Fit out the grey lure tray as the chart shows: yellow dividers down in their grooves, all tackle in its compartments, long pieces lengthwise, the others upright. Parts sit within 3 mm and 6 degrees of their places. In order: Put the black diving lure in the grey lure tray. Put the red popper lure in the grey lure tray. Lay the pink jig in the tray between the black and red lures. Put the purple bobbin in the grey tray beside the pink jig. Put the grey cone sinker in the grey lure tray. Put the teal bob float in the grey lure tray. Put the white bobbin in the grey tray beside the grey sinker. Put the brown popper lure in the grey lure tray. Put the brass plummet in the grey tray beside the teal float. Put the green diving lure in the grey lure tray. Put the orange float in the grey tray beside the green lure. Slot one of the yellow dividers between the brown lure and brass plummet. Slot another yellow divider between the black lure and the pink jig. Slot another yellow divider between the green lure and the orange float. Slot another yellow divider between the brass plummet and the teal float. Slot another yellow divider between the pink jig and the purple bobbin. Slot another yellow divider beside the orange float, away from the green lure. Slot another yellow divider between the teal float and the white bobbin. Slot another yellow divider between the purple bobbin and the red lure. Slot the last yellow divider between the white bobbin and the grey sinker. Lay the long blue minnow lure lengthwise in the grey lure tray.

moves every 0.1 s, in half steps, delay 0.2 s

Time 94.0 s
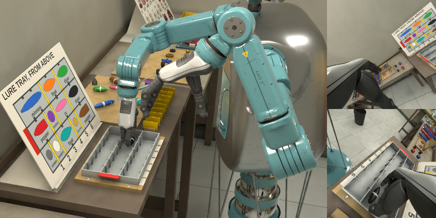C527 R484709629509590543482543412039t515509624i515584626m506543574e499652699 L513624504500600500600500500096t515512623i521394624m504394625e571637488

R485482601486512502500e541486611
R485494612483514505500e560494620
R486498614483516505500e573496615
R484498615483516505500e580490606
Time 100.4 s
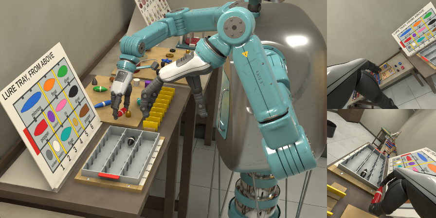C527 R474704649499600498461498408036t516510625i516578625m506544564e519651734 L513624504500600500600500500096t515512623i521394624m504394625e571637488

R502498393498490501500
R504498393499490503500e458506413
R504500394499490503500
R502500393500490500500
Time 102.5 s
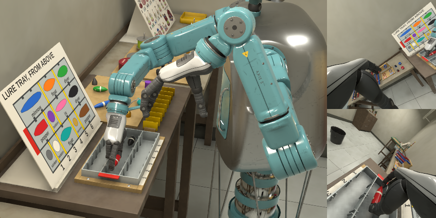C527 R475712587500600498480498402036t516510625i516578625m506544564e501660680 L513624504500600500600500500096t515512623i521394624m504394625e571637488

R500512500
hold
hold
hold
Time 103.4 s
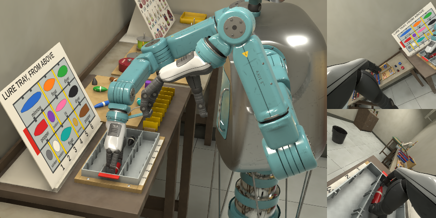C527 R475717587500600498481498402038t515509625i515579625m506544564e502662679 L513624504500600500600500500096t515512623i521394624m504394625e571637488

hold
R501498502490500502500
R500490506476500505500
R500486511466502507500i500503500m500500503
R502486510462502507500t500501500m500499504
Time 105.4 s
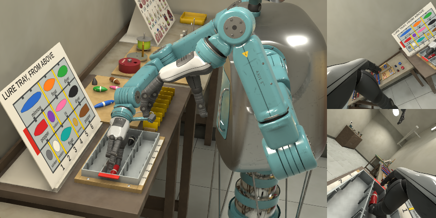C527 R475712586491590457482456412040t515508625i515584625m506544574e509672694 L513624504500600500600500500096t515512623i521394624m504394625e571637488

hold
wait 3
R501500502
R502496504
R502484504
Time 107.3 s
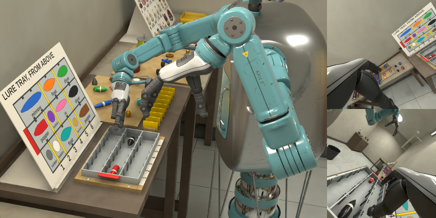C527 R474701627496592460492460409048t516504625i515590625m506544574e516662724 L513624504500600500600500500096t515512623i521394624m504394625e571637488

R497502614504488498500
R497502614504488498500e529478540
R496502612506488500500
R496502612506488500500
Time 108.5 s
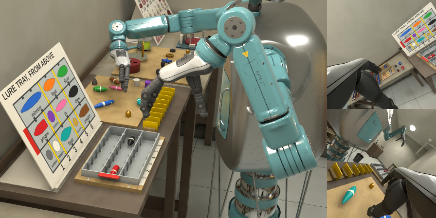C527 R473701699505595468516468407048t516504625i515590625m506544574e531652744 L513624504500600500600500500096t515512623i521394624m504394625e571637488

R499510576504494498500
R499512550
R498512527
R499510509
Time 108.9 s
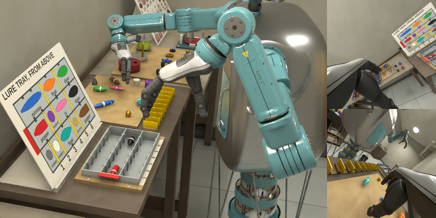C527 R473702718507595470521470407048t516504625i515590625m506544574e528650742 L513624504500600500600500500096t515512623i521394624m504394625e571637488

R499504503
hold
R500500500
hold
hold
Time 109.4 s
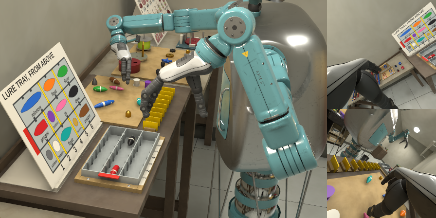C527 R473704720507595471521470407048t516504625i515590625m506544574e526651741 L513624504500600500600500500096t515512623i521394624m504394625e571637488

R502494499500496500500
R506486500500490500500
R507478497500482500500
R512472497500474500500
R514468497500468500500
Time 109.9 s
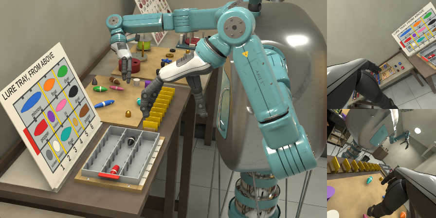C527 R473702720508596471525470408048t516504625i515590625m506544574e526650741 L513624504500600500600500500096t515512623i521394624m504394625e571637488

R514466497500466500500
R511468495500466500500e478480489
R511470495500468500500e481468495
R509476496500478500500e487468501
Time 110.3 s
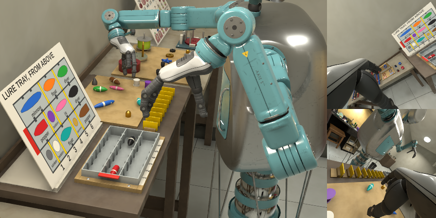C527 R476696719513596474544471415048t516504625i515590625m506544574e523648739 L513624504500600500600500500096t515512623i521394624m504394625e571637488

R510482498499486498500e494474502
R506490500
hold
hold
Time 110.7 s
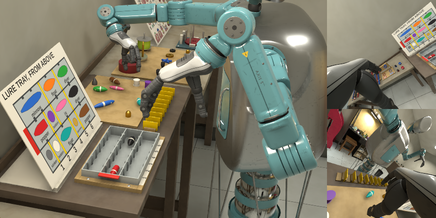C527 R478691718517596476557471423048t516504625i515590625m506544574e520642739 L513624504500600500600500500096t515512623i521394624m504394625e571637488

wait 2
R496502502503504501500
R492504506503510501500
R490506508503520501500
R492506507501530502500
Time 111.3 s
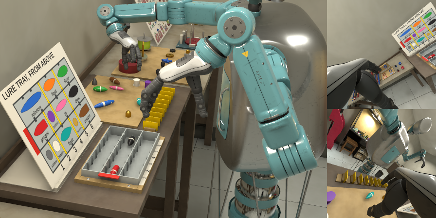C527 R478690719518596477558471424048t516504625i515590625m506544574e520641739 L513624504500600500600500500096t515512623i521394624m504394625e571637488

R492504507503534501500
R492504507503536503500
R492506506503538503500
R494504507503538503500
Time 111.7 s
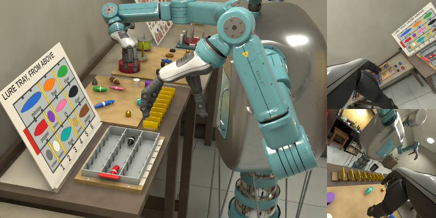C527 R476692720513596475542472414048t516504625i515590625m506544574e524642742 L513624504500600500600500500096t515512623i521394624m504394625e571637488

R494504507503536501500
R493506505503536501500
R492506506504538500500
R494506507504538500500
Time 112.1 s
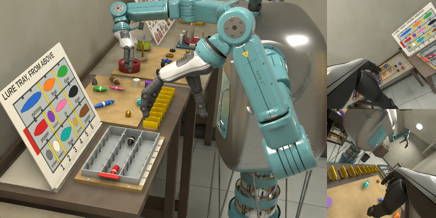C527 R475693721505597476518476405048t516504625i515590625m506544574e532641748 L513624504500600500600500500096t515512623i521394624m504394625e571637488

R493504505503538501500
R493506505503536501500
R493506505504536500500
R493506505504536500500
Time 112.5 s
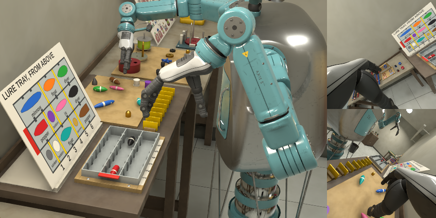C527 R473694723498598479490479403048t516504625i515590625m506544574e541640752 L513624504500600500600500500096t515512623i521394624m504394625e571637488

R493506505504538500500
R492506506502538499500
R492506506502536499500
R493506505504536498500
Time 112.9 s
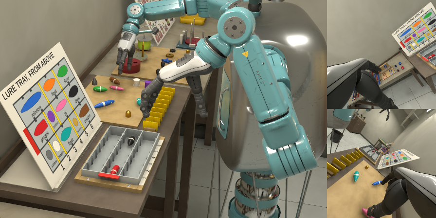C527 R471695724493598483464482408048t516504625i515590625m506544574e548637755 L513624504500600500600500500096t515512623i521394624m504394625e571637488

R493506503504538498500
R493508503504538498500
R493508505504536498500
R493508505503536497500
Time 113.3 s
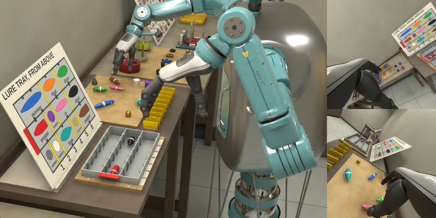C527 R469697725491599488440485421048t516504625i515590625m506544574e554634757 L513624504500600500600500500096t515512623i521394624m504394625e571637488

R493508505503536497500
R493508503503538497500
R493508503501538497500
R493508503501538497500
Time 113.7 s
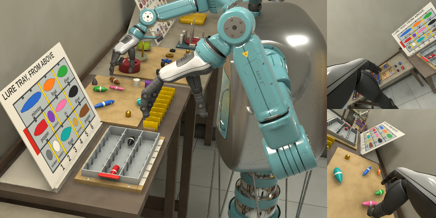C527 R468699726491599493421488440048t516504625i515590625m506544574e557633757 L513624504500600500600500500096t515512623i521394624m504394625e571637488

R493508503501536497500
R493508503501536497500
R494510502500538496500
R494510502500538496500
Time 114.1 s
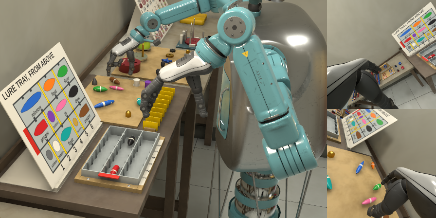C527 R466700727491600496409491460048t516504625i515590625m506544574e558632758 L513624504500600500600500500096t515512623i521394624m504394625e571637488

R493510503501538497500
R493510505501538497500
R494510502500538496500e481504497
R494510502500538496500
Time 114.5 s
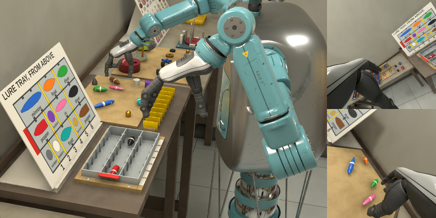C527 R465702728494600499401494486048t516504625i515590625m506544574e556634757 L513624504500600500600500500096t515512623i521394624m504394625e571637488

R494510502501536497500
R499514503498532496500
R499514503499524498500
R498512501499516498500
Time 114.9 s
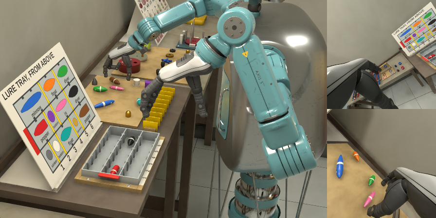C527 R464705729497600501401497516048t516504625i515590625m506544574e552635756 L513624504500600500600500500096t515512623i521394624m504394625e571637488

R498508501
R500502500500502500500
hold
hold
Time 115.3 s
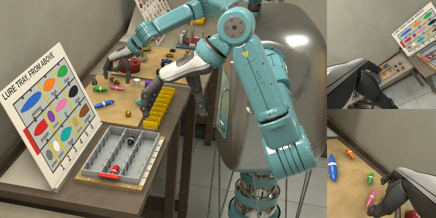C527 R464707729498600500404498529048t516504625i515590625m506544574e550637755 L513624504500600500600500500096t515512623i521394624m504394625e571637488

hold
R499498498500496500500
R501494497501488502500
R504492498502480504500
R506494498502472504500
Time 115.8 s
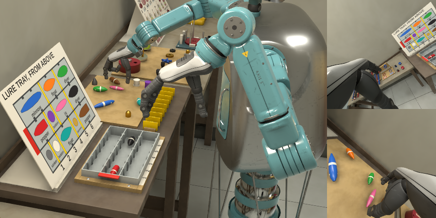C527 R464707729498600501404498529048t516504625i515590625m506544574e550637756 L513624504500600500600500500096t515512623i521394624m504394625e571637488

R505494496502466504500
R505496496500464504500
R507498497499464503500
R507498495499464503500
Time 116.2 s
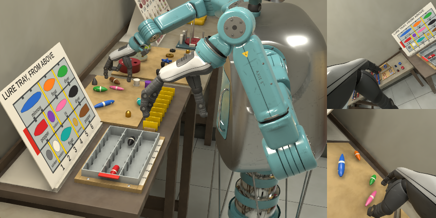C527 R464706728495600501401495509048t516504625i515590625m506544574e553635757 L513624504500600500600500500096t515512623i521394624m504394625e571637488

R507496495500464504500
R507498495498462505500
R505498496498462505500
R506498498498464505500
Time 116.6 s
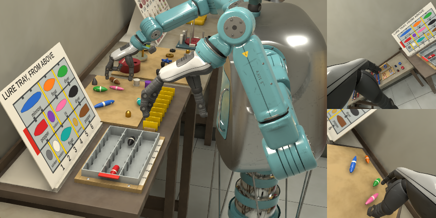C527 R466705727493600499402492483048t516504625i515590625m506544574e556633757 L513624504500600500600500500096t515512623i521394624m504394625e571637488

R507498497500464504500
R507498495500462504500
R505498496497462503500
R505500496497462503500
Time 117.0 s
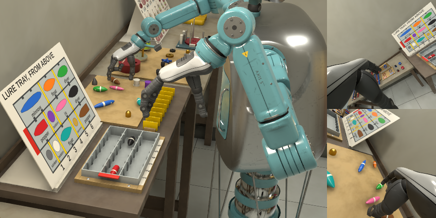C527 R467705726490599495410489457048t516504625i515590625m506544574e557633758 L513624504500600500600500500096t515512623i521394624m504394625e571637488

R507500495497462503500
R506500493497462503500
R507500495495464504500
R505500496494464502500
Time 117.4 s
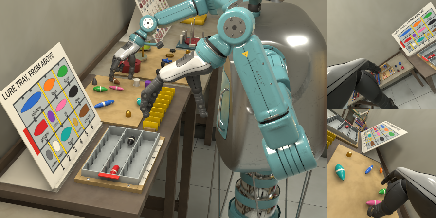C527 R468704725489599490426485435048t516504625i515590625m506544574e555634757 L513624504500600500600500500096t515512623i521394624m504394625e571637488

R505498496496462502500
R505500496496462502500
R505500496496464502500
R507500495496464502500
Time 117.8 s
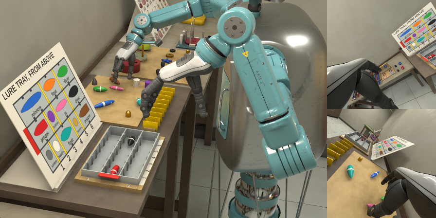C527 R469704724490598484446481418048t516504625i515590625m506544574e551637756 L513624504500600500600500500096t515512623i521394624m504394625e571637488

R504500494496464502500e462512485
R505500496496462502500
R503500497496462500500
R505500496496464500500
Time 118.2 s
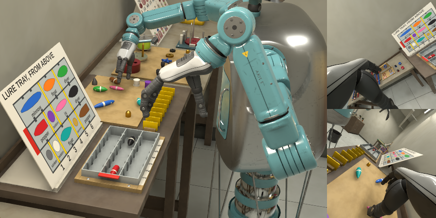C527 R471704722493597479470478407048t516504625i515590625m506544574e544640753 L513624504500600500600500500096t515512623i521394624m504394625e571637488

R504500494496464500500
R504500494496464500500
R504500494496466500500
R505502496497470499500
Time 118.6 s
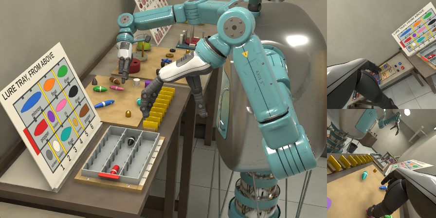C527 R472704721499597474497474403048t516504625i515590625m506544574e536644749 L513624504500600500600500500096t515512623i521394624m504394625e571637488

R505502496497476499500
R504500494497484499500
R503500497499492498500
hold
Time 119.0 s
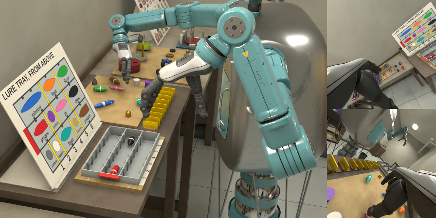C527 R473704720505596471518471406048t516504625i515590625m506544574e528646744 L513624504500600500600500500096t515512623i521394624m504394625e571637488

hold
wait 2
R502494499500496500500
R506486498500490500500
R509478496500480500500
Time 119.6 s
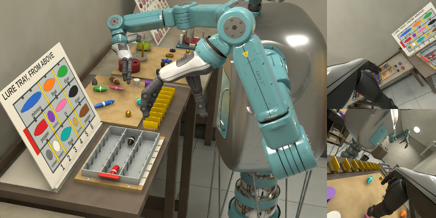C527 R473704720507596471521470407048t516504625i515590625m506544574e527646743 L513624504500600500600500500096t515512623i521394624m504394625e571637488

R511472495500472500500
R512468497500468500500e481480491
R514466497500466500500
R514466497502468499500
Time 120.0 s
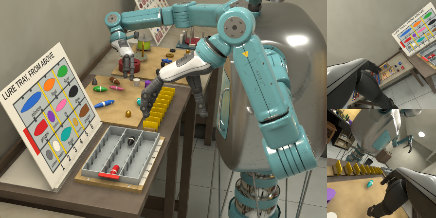C527 R475700719510596472534470411048t516504625i515590625m506544574e525645742 L513624504500600500600500500096t515512623i521394624m504394625e571637488

R511470495502470499500
R509476496500478500500
R508482499499486498500
R506490500499492498500
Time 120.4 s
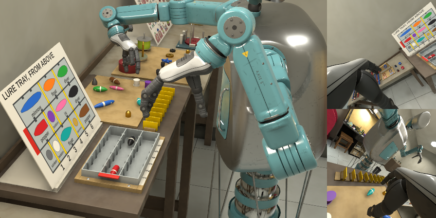C527 R478693719516596476551471419048t516504625i515590625m506544574e522641740 L513624504500600500600500500096t515512623i521394624m504394625e571637488

R502496499
R500500500500500500500
hold
R500500500
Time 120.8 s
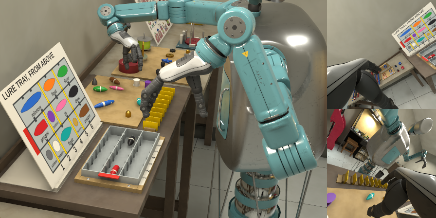C527 R480690718518596477559471425048t516504625i515590625m506544574e521640740 L513624504500600500600500500096t515512623i521394624m504394625e571637488

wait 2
R494506502500504500500
R488514503500510500500
R484520504500520500500
R483526505500528500500
R483530505500534500500
